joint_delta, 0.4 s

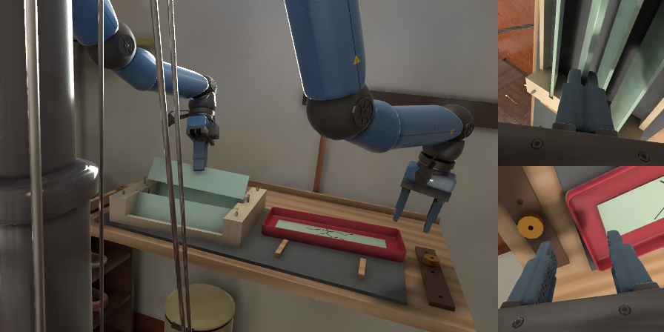R joints 46 17 75 9 -92 -30, 421 -521 98, 11 11 -99, 26 96 14, 54. L joints -20 36 45 21 -106 -70, 484 -11 132, -51 -18 -84, 86 -7 -50, 4. Torso joints 817. Base. Camera -401 -285 390, 95 16 -26, 19 -98 9

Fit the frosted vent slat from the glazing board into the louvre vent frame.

R519545367410591388500 L500500501500499500496 B500500500
